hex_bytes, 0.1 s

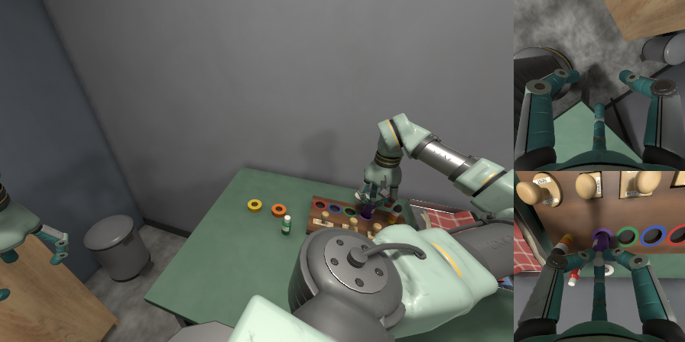R 369 434 468, 12 99 7, -58 2 81, 14, tips 0 -15 146, 13 7 146, -13 8 146. L -424 351 197, -20 98 -4, -88 -17 44, 67, tips 0 41 146, 36 -21 147, -36 -21 146. Base. Head -60 34. Camera 534, 0 57 82, 100 0 0

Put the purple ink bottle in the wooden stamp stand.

8057FC80E800800800FEE800800800800800800800800800800800800800800800873800800800800800800800800800800800800800800
